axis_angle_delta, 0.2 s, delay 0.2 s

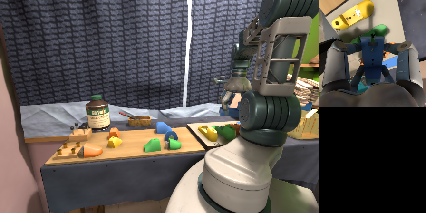R 105 -410 133, 0 0 -100, -49 -87 0, 77, tips 0 -49 157, 49 0 157, 0 47 157, -46 0 157. Base. Camera 55 339 324, 51 -82 -25, -85 -53 1

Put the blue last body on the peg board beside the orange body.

position: -2.7 -2.3 0.0; rotation: 0.00 0.02 -1.00 18.1; gripper: 6.2; thumb: 0.0 1.2 -0.3; index: -2.1 0.1 -0.6; middle: -0.2 -2.1 -0.6; ring: 2.1 0.1 -0.6
base: 0.0 0.0 0.0
